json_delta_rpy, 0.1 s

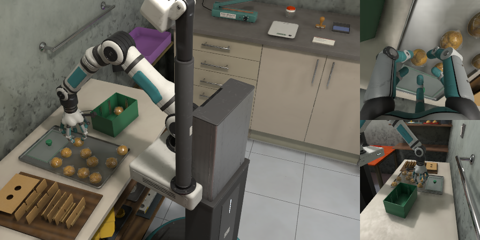R 623 76 64, 0 0 -100, 28 96 0, 58, tips 0 -37 147, 35 -11 147, 21 30 146, -21 30 146, -35 -11 146. Base. Camera -548 921 1223, 45 -65 -62, -82 -57 0

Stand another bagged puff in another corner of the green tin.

{"arm": {"position": {"x": 0.4, "y": -0.2, "z": -3.9}, "grip": 0.34, "thumb": {"thumb_x": 0.0, "thumb_y": 3.6, "thumb_z": 0.0}, "index": {"index_x": -3.5, "index_y": 0.8, "index_z": 0.0}, "middle": {"middle_x": -1.0, "middle_y": -3.1, "middle_z": 0.0}, "ring": {"ring_x": 2.0, "ring_y": -3.1, "ring_z": 0.1}, "little": {"little_x": 2.8, "little_y": 1.6, "little_z": 0.0}}}
